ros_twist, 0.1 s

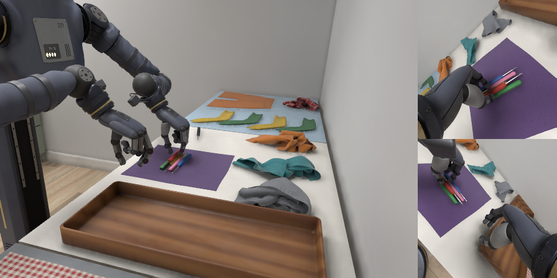R 410 -119 83, 0 0 -100, 94 34 0, 29, tips 15 25 125, 24 70 125, 7 69 126, -10 40 66, -22 39 60. L 444 83 35, 0 0 -100, -100 1 0, 6, tips 15 -31 124, 15 -63 126, 7 -42 72, -10 -41 65, -22 -40 58. Base. Camera 781 -744 401, -25 91 -34, 96 28 4

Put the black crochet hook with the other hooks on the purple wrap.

right_twist: {linear: {x: 0.000, y: 0.000, z: 0.000}, angular: {x: 0.00, y: 0.00, z: 0.00}}
right_gripper: {position: 0.030}
right_thumb: {thumb_x: 0.000, thumb_y: 0.000, thumb_z: 0.000}
right_index: {index_x: 0.000, index_y: 0.000, index_z: 0.000}
right_middle: {middle_x: 0.000, middle_y: 0.000, middle_z: 0.000}
right_ring: {ring_x: 0.000, ring_y: 0.000, ring_z: 0.000}
right_little: {little_x: 0.000, little_y: 0.000, little_z: 0.000}
left_twist: {linear: {x: -0.010, y: 0.002, z: 0.074}, angular: {x: 0.00, y: 0.00, z: 0.00}}
left_gripper: {position: 0.007}
left_thumb: {thumb_x: 0.000, thumb_y: 0.000, thumb_z: 0.000}
left_index: {index_x: 0.000, index_y: 0.000, index_z: 0.000}
left_middle: {middle_x: 0.000, middle_y: 0.000, middle_z: 0.000}
left_ring: {ring_x: 0.000, ring_y: 0.000, ring_z: 0.000}
left_little: {little_x: -0.002, little_y: 0.001, little_z: 0.015}
cmd_vel: {linear: {x: 0.000, y: 0.000}, angular: {z: 0.00}}
